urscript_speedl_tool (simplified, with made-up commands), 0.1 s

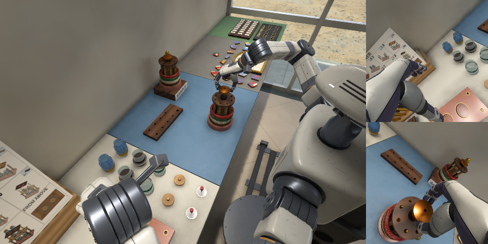R 181 557 716, -1 100 0, -90 -1 43, 47, tips 15 15 124, 24 77 125, 6 77 125, -10 42 56, -22 42 51. L -170 463 156, 0 100 0, 80 0 -60, 96, tips 15 12 123, 21 -106 124, 4 -106 125, -13 -107 122, -28 -104 102. Base. Camera 792, -2 74 67, 100 3 0

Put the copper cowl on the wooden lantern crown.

right: speedl(in_tool([0.001, -0.004, 0.021, 0.00, 0.00, 0.00]), a=5)
right: rq_move(170)
right: set_thumb([0.000, 0.000, 0.000])
right: set_index([0.000, 0.000, 0.000])
right: set_middle([0.000, 0.000, 0.000])
right: set_ring([0.000, 0.000, 0.000])
right: set_little([0.000, 0.000, 0.000])
left: speedl(in_tool([0.000, 0.000, 0.000, 0.00, 0.00, 0.00]), a=5)
left: rq_move(0)
left: set_thumb([0.000, 0.000, 0.000])
left: set_index([0.000, 0.000, 0.000])
left: set_middle([0.000, 0.000, 0.000])
left: set_ring([0.000, 0.000, 0.000])
left: set_little([0.000, 0.000, 0.000])
set_base([0.000, 0.000, 0.00])
